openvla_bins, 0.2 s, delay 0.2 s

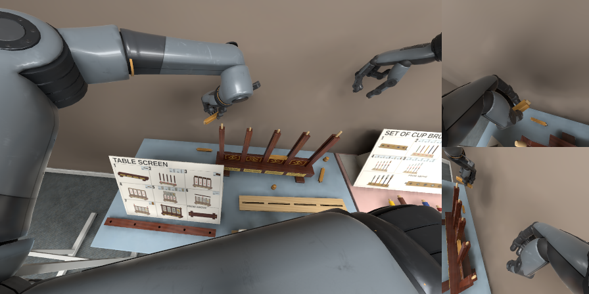R 441 -174 449, 0 57 82, -53 -69 49, 20, tips 17 29 124, 25 65 125, 6 65 125, -13 40 67. L -18 -131 583, -2 52 86, 66 65 -38, 10, tips 17 -35 123, 25 -61 125, 6 -61 124, -14 -43 57. Base. Head -12 55. Camera 722, 0 -57 -82

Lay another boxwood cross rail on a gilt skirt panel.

128 128 128 128 128 128 53 128 128 128 128 128 128 128 128 128 128 128 128 149 130 104 125 154 166 0 129 129 128 127 129 127 128 128 128 128 128 128 128 128 128 128 128
